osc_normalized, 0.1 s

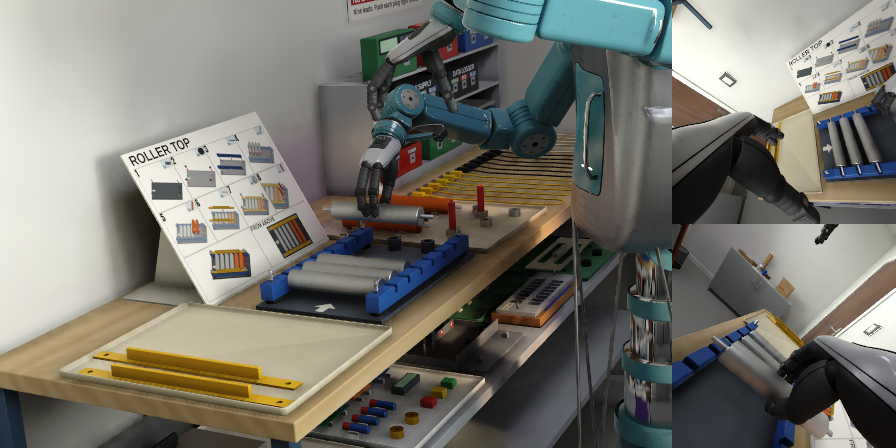R 475 -157 117, 13 22 -97, 48 84 26, 28, tips 15 25 124, 22 67 126, 5 68 125. L 412 89 336, 0 0 -100, -100 0 0, 96, tips 15 12 123, 21 -106 124, 4 -106 125. Base. Camera 516 1801 623, 2 -97 -26, -100 0 -8

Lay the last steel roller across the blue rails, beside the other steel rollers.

[0.013, 0.079, -0.054, 0.017, -0.019, 0.001, 0.72, 0.010, -0.005, 0.000, 0.000, 0.000, 0.000, 0.000, 0.000, 0.000, 0.000, 0.000, 0.000, 0.000, 0.000, 0.000, -1.00, 0.000, 0.000, 0.000, 0.000, 0.000, 0.000, 0.000, 0.000, 0.000, 0.000, 0.000, 0.000]
